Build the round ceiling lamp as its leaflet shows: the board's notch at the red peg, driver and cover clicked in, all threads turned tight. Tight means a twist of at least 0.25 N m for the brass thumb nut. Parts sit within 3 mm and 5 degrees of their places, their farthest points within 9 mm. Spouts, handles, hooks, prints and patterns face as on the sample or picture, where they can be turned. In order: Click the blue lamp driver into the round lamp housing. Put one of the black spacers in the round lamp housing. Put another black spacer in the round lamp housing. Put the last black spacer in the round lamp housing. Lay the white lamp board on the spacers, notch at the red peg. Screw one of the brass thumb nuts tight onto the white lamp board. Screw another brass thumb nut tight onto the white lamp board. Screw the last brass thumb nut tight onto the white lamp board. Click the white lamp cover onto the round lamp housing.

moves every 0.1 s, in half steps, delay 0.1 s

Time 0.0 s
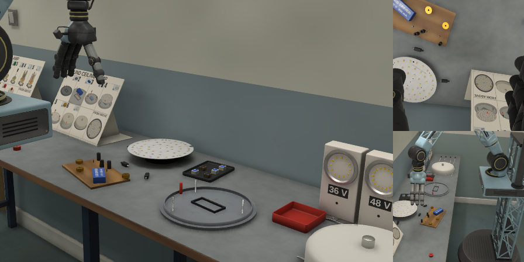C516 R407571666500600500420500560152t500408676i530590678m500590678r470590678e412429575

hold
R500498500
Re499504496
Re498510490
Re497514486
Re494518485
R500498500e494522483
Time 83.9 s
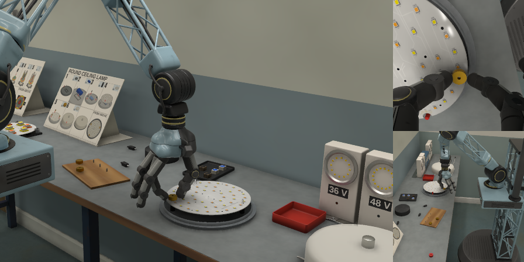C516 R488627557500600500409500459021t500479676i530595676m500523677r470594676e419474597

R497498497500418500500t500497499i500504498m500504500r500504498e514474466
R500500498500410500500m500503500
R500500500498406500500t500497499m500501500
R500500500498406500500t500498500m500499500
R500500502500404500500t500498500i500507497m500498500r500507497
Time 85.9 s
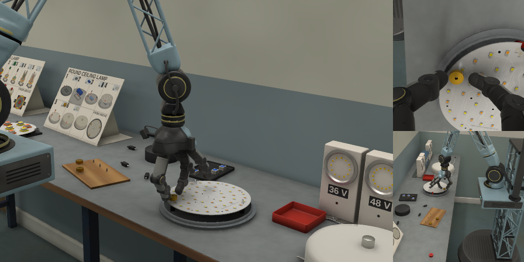C516 R488627558500600500549500587030t500472676i530624657m500525678r470624657e439452548

R498498500500382500500
R498498500498384500500
R498500500498384500500
R498500500500384500500
R497500497500384500500
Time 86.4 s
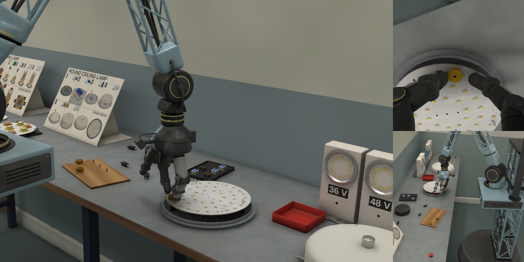C516 R487626559500600499444501583030t500472676i530625657m500525678r470624657e443452538

R500500498500384500500
R498500500500386500500
R500500498500422500500
R500500498500470500500
R500500502
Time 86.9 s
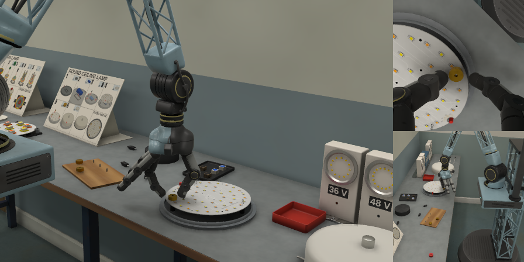C516 R487626558500600500400500507030t500472676i530625657m500525678r470624657e448453526

hold
Rm500498500
R500506500t500504500m500495500
R502514500t500508500m500494500
R504512499t500504500m500494499
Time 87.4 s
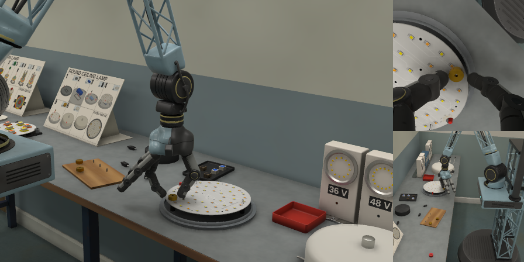C516 R487628558500600500400500508023t500475676i530625657m500521678r470624657e450453526

Rt500499500m500498499
Rt500502499i500498502m500495498r500498502
Rt500507497i500495505m500489495r500495504
Rt500511496i500493506m500484494r500493506
R500500500500504500500i500492507r500492506
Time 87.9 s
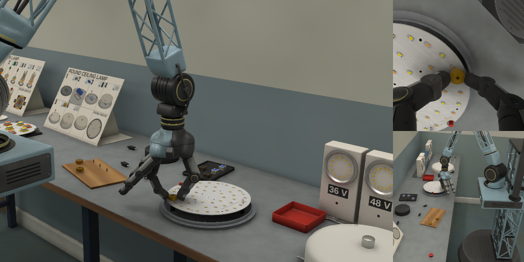C516 R488628558500600500400500508018t500476675i530622660m500518677r470621659e450454527

R500500500500538500500t500510497i500492506r500492506
R500500500500582502500i500492506r500492506e484496537
R500500502500606502500i500492506r500492505
R500500502500612500500i500492505r500492505
R498500500500612500500i500495503r500492505
